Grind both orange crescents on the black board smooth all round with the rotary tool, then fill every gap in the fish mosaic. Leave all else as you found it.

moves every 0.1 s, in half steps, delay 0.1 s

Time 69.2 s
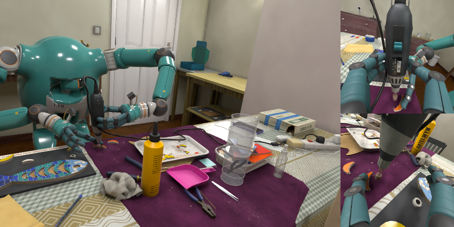C519 R439605443590531471481468407126t500425646i512574647m488574646e314601449 L444579448413510452450482585039t500528645i512471646m488472646e497531538

hold
hold
hold
hold
hold
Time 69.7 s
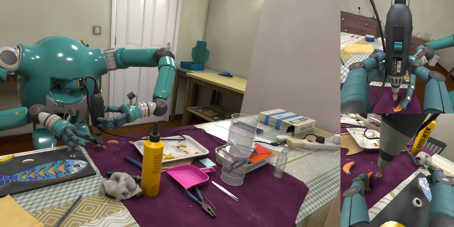C519 R439605443590531471481468407126t500425645i512574647m488574646e314601449 L444579448413510452450482585039t500528645i512471646m488472646e497531538

hold
hold
hold
hold
hold
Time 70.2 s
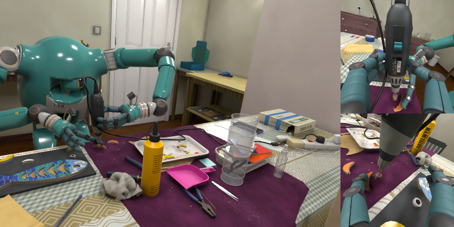C519 R439605443590531471481468407126t500425645i512574647m488574646e314601449 L444579448413510452450482585039t500528645i512471646m488472646e497531538

hold
hold
hold
hold
L494500496
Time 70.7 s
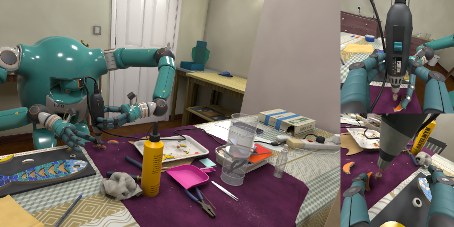C519 R439605443590531471481468407126t500425645i512574647m488574646e314601449 L444579448413510452450482585039t500528645i512471646m488472646e497531538

L486502496
L477502495
L473504494
L475504500
L484504508
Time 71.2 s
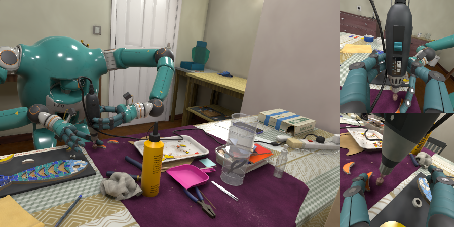C519 R439605443590531471481468407126t500425645i512574647m488574646e314601449 L440580447413510452450482585039t500528645i512471646m488472646e497532537

L495502510
L501502508
L503500508
Rt500496499 L504500505
L504498505
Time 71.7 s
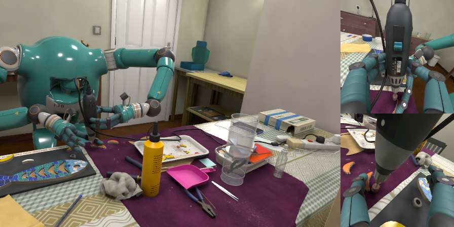C519 R439605443590531471481468407126t500425645i512574647m488574646e314601449 L438581449413510452450482585039t500528645i512471646m488472646e498532539

Rt500497499 L504498505e500496500
Le497492499
L501500502
hold
Rt500496498
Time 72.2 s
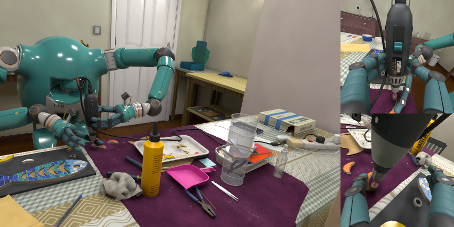C519 R439605444591531471481468407126t500426646i512574647m488574646e314601449 L438581450413510452450482585039t500528645i512471646m488472646e498531539

L500498500
hold
hold
hold
hold
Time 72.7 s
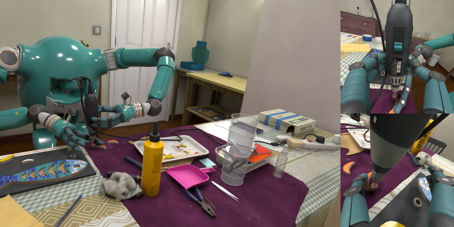C519 R439605443590531471481468407126t500425646i512574647m488574646e314601449 L438581451413510452450482585039t500528645i512471646m488472646e498531539

Rt500496498
L503500501
hold
L503500501
hold
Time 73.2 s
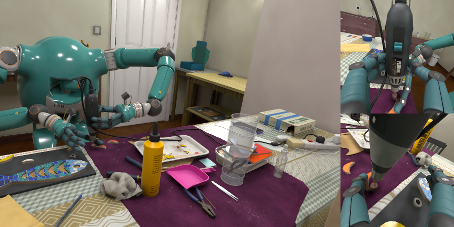C519 R439605443590531471481468407126t500425645i512574647m488574646e314601449 L439581451413510451450482585039t500528645i512471646m488472646e498531539

Rt500497499 L503498501
hold
hold
Rt500498499 L502500499
hold
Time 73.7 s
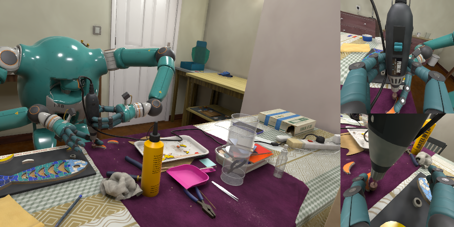C519 R439605443590531471481468407126t500425645i512574647m488574646e314601449 L439581451413510452450482585039t500528645i512471646m488472646e498531540

Rt500498500 L503500501
L503498501
hold
L502498499
L504500501
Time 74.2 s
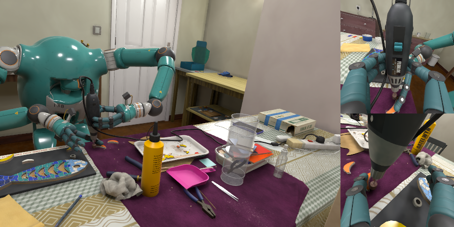C519 R439605444591531471481468407126t500426646i512574647m488574646e314601449 L439581451413510452450482585039t500528645i512471646m488472646e498531540

hold
Rt500497498
L502498499
hold
L504498501
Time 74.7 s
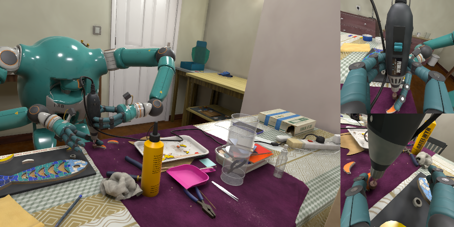C519 R439605444591531471481468407126t500426646i512574647m488574646e314601449 L440581451413510452450482585039t500528645i512471646m488472646e498531540

hold
hold
Rt500497498 L502500499
hold
L503500501
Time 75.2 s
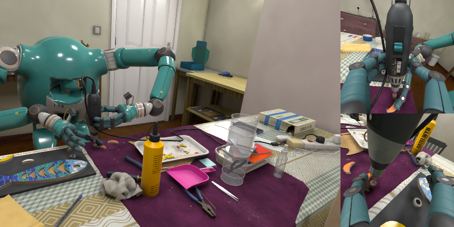C519 R439605444590531471481468407126t500425645i512574647m488574646e314601449 L440581452413510451450482585039t500528645i512471646m488472646e498531540

Rt500496499
L504498501
Rt500497499
Rt500497499
L502500499
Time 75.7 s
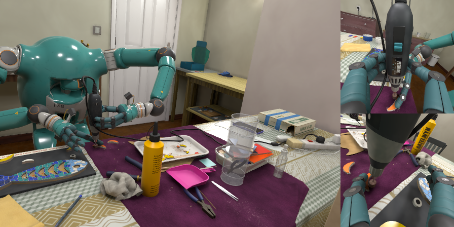C519 R439605443590531471481468407126t500425645i512574647m488574646e314601449 L441581452413510451450482585039t500528645i512471646m488472646e499531541

Rt500498499
L502500499
Rt500498499 L503498501
L504498501
Rt500498500
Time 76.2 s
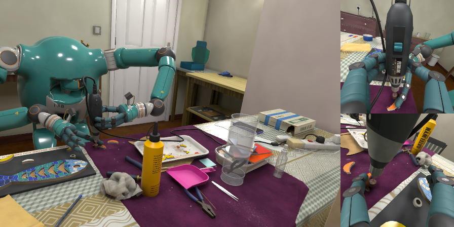C519 R439605444590531471481468407126t500426645i512574647m488574646e314601449 L441581452413510452450482585039t500528645i512471646m488472646e499531541

L502500499
L502500499
hold
L504500501
hold
